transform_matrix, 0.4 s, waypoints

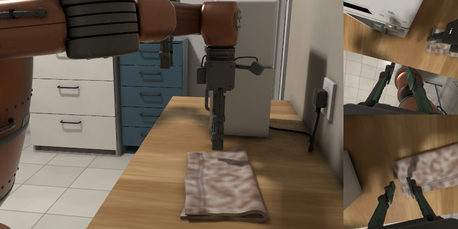R 667 146 770, 0 0 -100, 8 -100 0, 40. L 523 293 930, 0 0 -100, 0 -100 0, 40. Camera 687 -682 1064, -15 95 -28, 99 15 0
right matrix: 0.997 0.077 0.000 0.667 0.077 -0.997 -0.001 0.146 0.000 0.001 -1.000 0.770; gripper: 0.040
left matrix: 1.000 0.000 0.001 0.523 0.000 -1.000 -0.002 0.293 0.001 0.002 -1.000 0.930; gripper: 0.040

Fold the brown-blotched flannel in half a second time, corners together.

right matrix: 0.997 0.077 -0.001 0.668 0.077 -0.997 -0.001 0.145 -0.001 0.001 -1.000 0.747
left matrix: 1.000 0.001 -0.002 0.522 0.001 -1.000 0.003 0.295 -0.002 -0.003 -1.000 0.931
